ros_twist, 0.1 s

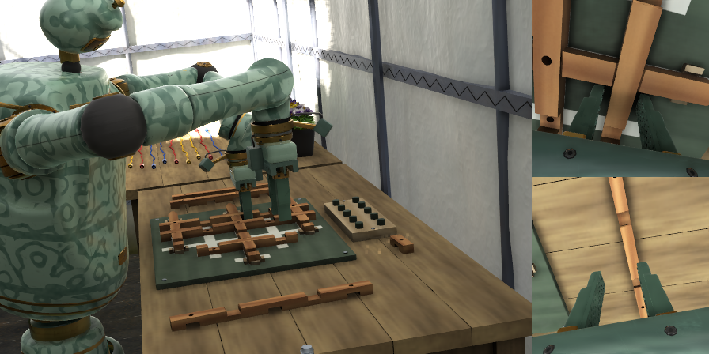R 521 -241 155, 0 0 -100, 33 -94 0, 37. L 385 253 15, 0 0 -100, -26 97 0, 37. Base. Camera 667 -1534 515, -12 97 -23, 99 10 -10

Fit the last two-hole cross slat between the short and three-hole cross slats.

right_twist: {linear: {x: 0.001, y: -0.010, z: -0.047}, angular: {x: 0.00, y: 0.00, z: 0.00}}
right_gripper: {position: 0.037}
left_twist: {linear: {x: -0.003, y: 0.000, z: 0.048}, angular: {x: 0.00, y: 0.00, z: 0.00}}
left_gripper: {position: 0.037}
cmd_vel: {linear: {x: 0.000, y: 0.000}, angular: {z: 0.00}}
